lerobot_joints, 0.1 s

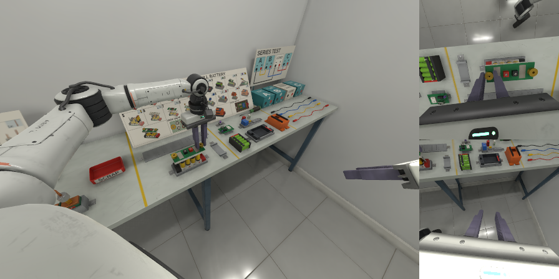R joints 80 62 -70 106 -95 66 4, 557 -225 183, 45 36 -82, 63 -77 0, 36. L joints 90 44 -90 80 -90 90 -82, 541 287 99, 0 0 -100, -88 47 0, 24. Torso joints 386. Base. Head 27 40. Camera 146 39 515, 68 35 -64, 46 -89 0
{"right_j1.pos": 79.5, "right_j2.pos": 61.5, "right_j3.pos": -70.4, "right_j4.pos": 105.5, "right_j5.pos": -94.6, "right_j6.pos": 66.4, "right_j7.pos": 3.9, "right_grip.pos": 28, "left_j1.pos": 89.6, "left_j2.pos": 44.5, "left_j3.pos": -89.8, "left_j4.pos": 79.8, "left_j5.pos": -90.1, "left_j6.pos": 89.9, "left_j7.pos": -82.5, "left_grip.pos": 19, "t1.pos": 385.8, "forward.pos": 0.0, "left.pos": 0.0, "turn_left.pos": 0.0, "pan.pos": 27.1, "tilt.pos": 39.9}

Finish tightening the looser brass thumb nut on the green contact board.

{"right_j1.pos": 79.5, "right_j2.pos": 61.5, "right_j3.pos": -70.4, "right_j4.pos": 105.5, "right_j5.pos": -94.6, "right_j6.pos": 66.3, "right_j7.pos": 3.9, "right_grip.pos": 28, "left_j1.pos": 89.5, "left_j2.pos": 44.3, "left_j3.pos": -89.8, "left_j4.pos": 79.7, "left_j5.pos": -90.2, "left_j6.pos": 89.9, "left_j7.pos": -83.5, "left_grip.pos": 12, "t1.pos": 385.8, "forward.pos": 0.1, "left.pos": 0.0, "turn_left.pos": 0.0, "pan.pos": 27.0, "tilt.pos": 39.9}
